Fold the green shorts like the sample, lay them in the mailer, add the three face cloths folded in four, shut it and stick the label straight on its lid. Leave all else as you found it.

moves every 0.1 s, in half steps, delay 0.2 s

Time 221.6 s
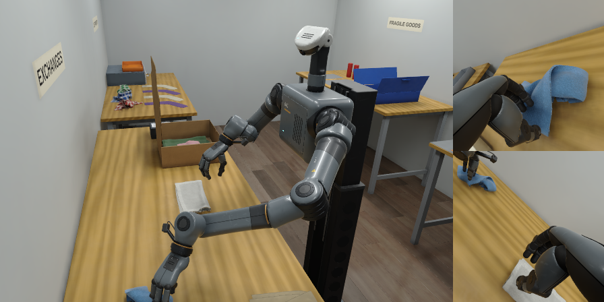C524 R487668563500600500409500458034t517521623i526572625m506572624r485572621e529653656 L455704437500600501551499586035t517479623i526427625m506428624r485427621e556630453

L498526502
L500516500
R502500500 L500514500
L500512500m500499500
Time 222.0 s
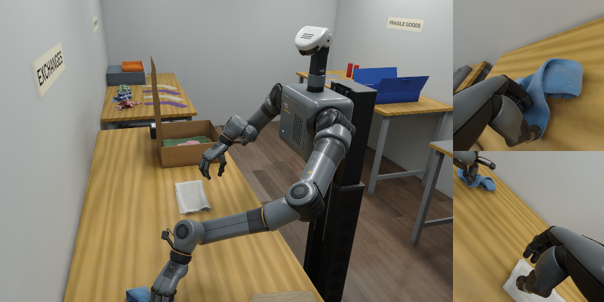C524 R487668563500600500409500458034t517521623i526572625m506572624r485572621e529653656 L455710437500600500551499586035t517479623i526427625m506428624r485427621e554632455

L500508500
hold
Lm500499501
hold
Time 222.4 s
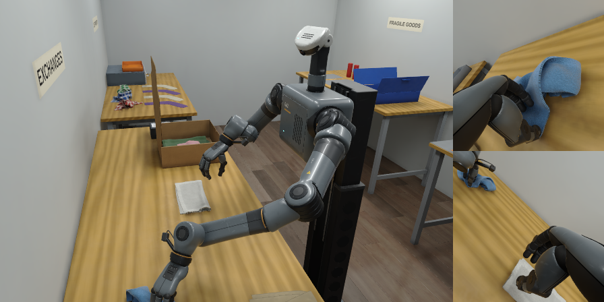C524 R487668563500600500409500458034t517521623i526572625m506572624r485572621e529653656 L454711437500600500551500586035t517479623i526427625m506427624r485427621e554632456

Lt500498500i500502500m500502500r500503500
Lt500496500i500505500m500505500r501506500
hold
Lt500496500i500505500m500504500r501506500
Li500505500m500505500r501506500
Lt500496500i500505500r501506500
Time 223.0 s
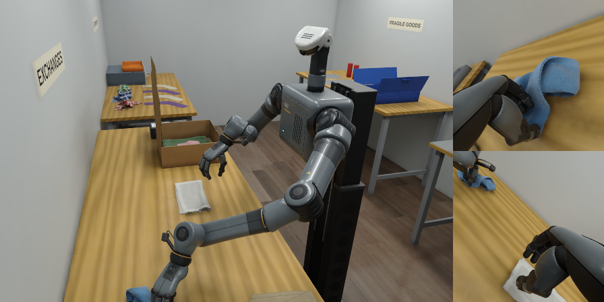C524 R487668563500600500409500458034t517521623i526572625m506572624r485572621e529653656 L454711437500600500551500586028t517476623i525432625m506432624r486433621e554632456

Li500505500m500504500r501506500
Lt500496500i500505500m500505500r501506500
Lt500496500i500505500r501506499
Lt500495500i499505500m500505500r501506499
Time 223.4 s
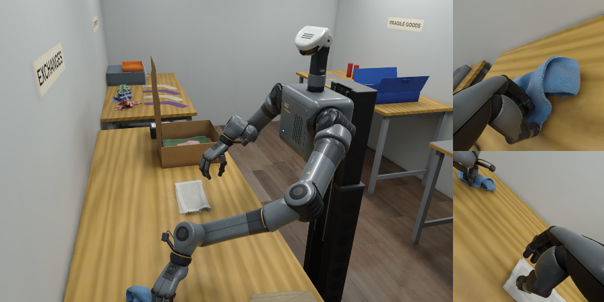C524 R487668563500600500409500458034t517521623i526572625m506572624r485572621e529653656 L454711437500600500551500586019t516474623i525438625m506438624r486441622e554632456

Lt500495500i499506500m500505500r501506500
Lt500495500i499506500m500505500
Lt501495500i499506500m500505500r500505500
Lt501494500i499507499m500505500r500505500
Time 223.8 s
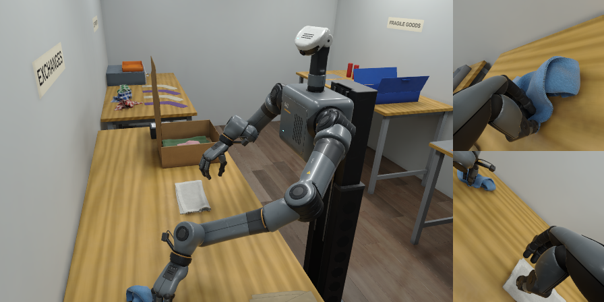C524 R487668563500600500409500458034t517521623i526572625m506572624r485572621e529653656 L454711437500600500551500586008t516469624i524444625m506444625r487448621e554632456

Lt500494500i499507498m500505500
Lt500494500m500505500
Lt500497499i500501500m500501499
Lt502484494i499507497m500505497
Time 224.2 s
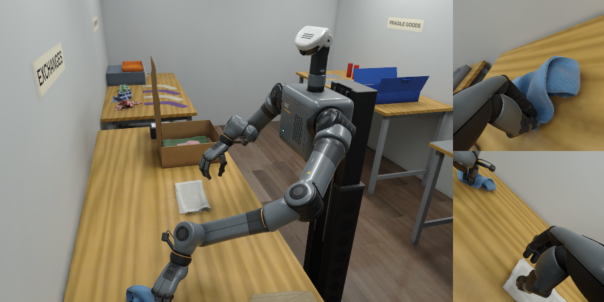C524 R487668563500600500409500458034t517521623i526572625m506572624r485572621e529653656 L454711437500600500551500586000t516466624i524452624m506448626r487452621e554632456

Lt504471488i499514494m500509495
Lt505465483i498519491m500512494
hold
hold
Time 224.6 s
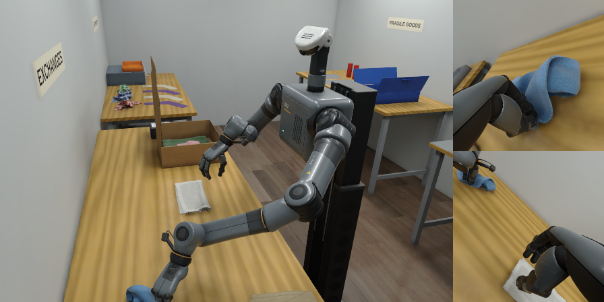C524 R487668563500600500409500458034t517521623i526572625m506572624r485572621e529653656 L454711437500600500551500586000t516462623i523454623m506448625r487453621e554632456

L500490500
L500476500500502500500m500513494
L498468500500504500500
L498466502500504500500
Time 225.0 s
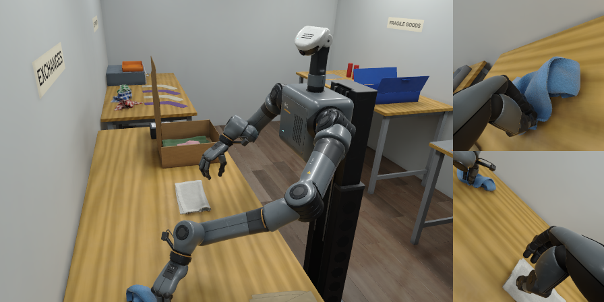C524 R487669563500600500409500458034t517521623i526572625m506572624r485572621e529654656 L454708437500600500551500586000t516461623i523454623m506448625r487453621e555631455

L496464502500504500500t506466483
L496466502500504500500
L498468502
L498466502500504500500
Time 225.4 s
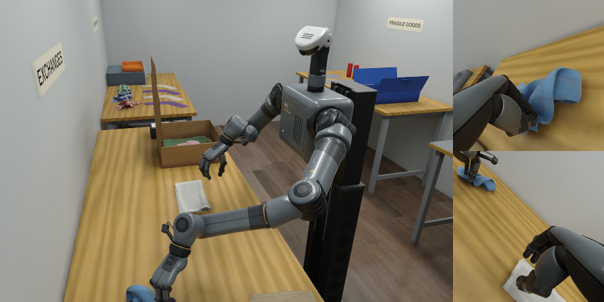C524 R487668563500600500409500458034t517521623i526572625m506572624r485572621e529653656 L454701438500600500554500584000t516462623i523454623m506448625r487453621e556628453

L495454509500512500500i499518491e506470483
L491440515498518502500e510466481
L490436517498520502500
L492436517498520502500
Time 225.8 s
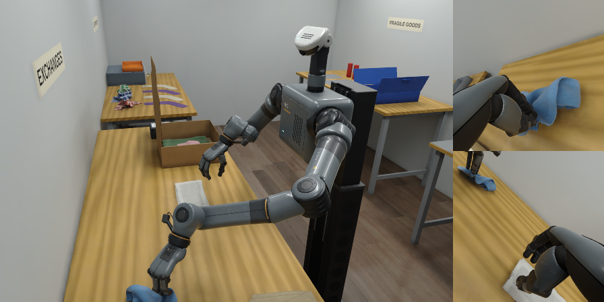C524 R487668563500600500409500458034t517521623i526572625m506572624r485572621e529653656 L452691440499600499561501579000t516461623i523454623m506448625r487453621e558623449

L492436517498520502500
L492436517498520502500
L490436517498520502500
L490436519498520502500
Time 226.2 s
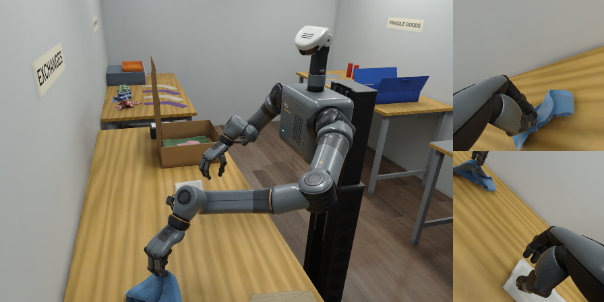C524 R487668563500600500409500458034t517521623i526572625m506572624r485572621e530653656 L450677443497600498572504569000t516461623i523454623m506448625r487453621e560617446

L490436517498520502500e507464489
L492436517500520500500e503466492
L492436517500522500500e503472494
L490436519498522502500e505472493
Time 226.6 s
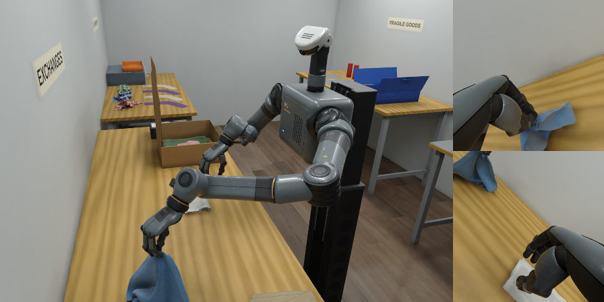C524 R487668563500600500409500458034t517521623i526572625m506572624r485572621e530653656 L448663447495600497582505557000t516461623i523454623m506448625r487453621e561610444

L489440531498524504500
L488442545500528502500
L487444551500530502500
L487446551500530504500
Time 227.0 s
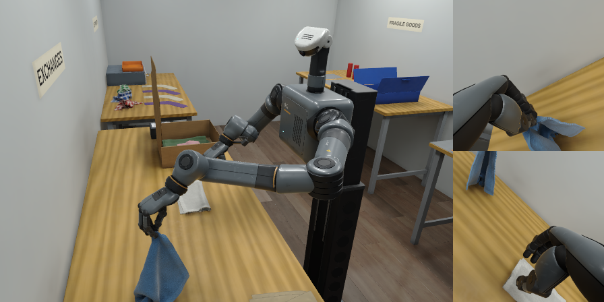C524 R487668563500600500409500458034t517521623i526572625m506572624r485572621e529654656 L446649454493600497591508540000t516461623i523454623m506448625r487453621e561605443

L487446549500530504500
L487446549500530502500
L487446551500530502500
L487446551500530504500
